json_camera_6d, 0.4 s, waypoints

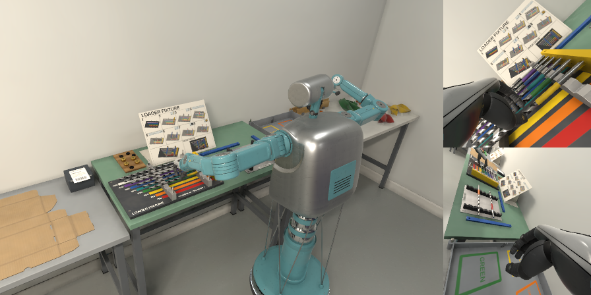R 570 -237 1944, -5 86 50, -98 -13 12, 19, tips 15 30 125, 24 63 125, 7 64 126. L -206 140 1558, -17 75 64, 55 60 -57, 14, tips 15 -34 125, 23 -61 126, 6 -64 126. Base. Camera 970, 5 -86 -50
{"right": {"position": [0.570, -0.237, 1.944], "rotation": [-0.175, 0.490, -0.854, -0.983, -0.135, 0.124], "gripper": 0.019, "thumb": [0.015, 0.030, 0.125], "index": [0.024, 0.063, 0.125], "middle": [0.007, 0.064, 0.126]}, "left": {"position": [-0.206, 0.140, 1.558], "rotation": [0.816, -0.257, 0.518, 0.553, 0.605, -0.573], "gripper": 0.014, "thumb": [0.015, -0.034, 0.125], "index": [0.023, -0.061, 0.126], "middle": [0.006, -0.064, 0.126]}, "base": [0.000, 0.000, 0.000]}

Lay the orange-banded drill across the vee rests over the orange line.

{"right": {"position": [0.570, -0.237, 1.944], "rotation": [-0.175, 0.490, -0.854, -0.983, -0.135, 0.123], "gripper": 0.019, "thumb": [0.015, 0.029, 0.125], "index": [0.024, 0.063, 0.125], "middle": [0.007, 0.064, 0.126]}, "left": {"position": [-0.142, 0.097, 1.579], "rotation": [0.989, -0.027, 0.144, 0.126, 0.661, -0.740], "gripper": 0.013, "thumb": [0.015, -0.033, 0.125], "index": [0.023, -0.061, 0.126], "middle": [0.007, -0.061, 0.126]}, "base": [0.000, 0.000, 0.000]}
